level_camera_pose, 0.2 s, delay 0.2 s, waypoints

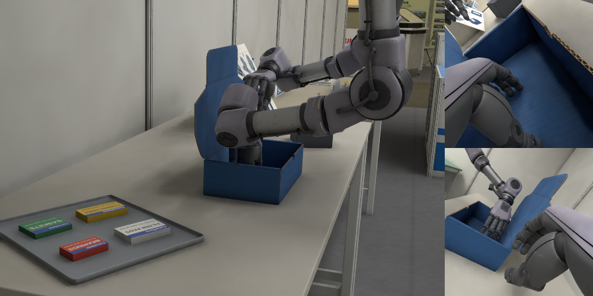R 110 288 1600, -15 86 -48, -35 -50 -79, 30, tips 15 24 125, 22 69 125, 5 70 125, -13 70 122, -33 70 109. L 76 405 1325, -1 100 1, -21 1 -98, 77, tips 17 1 125, 25 -91 126, 5 -91 125, -15 -92 121, -37 -89 109. Base. Camera 1242, 1 24 97, 100 -3 0
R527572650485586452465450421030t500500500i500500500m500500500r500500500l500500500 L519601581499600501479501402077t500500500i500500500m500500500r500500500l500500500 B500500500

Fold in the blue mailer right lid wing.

R512572645482582445461443428030i500500499m500501500 L520605581499600502478501402062t499483501i500505500m500503500r500501500l499497499 B500499501
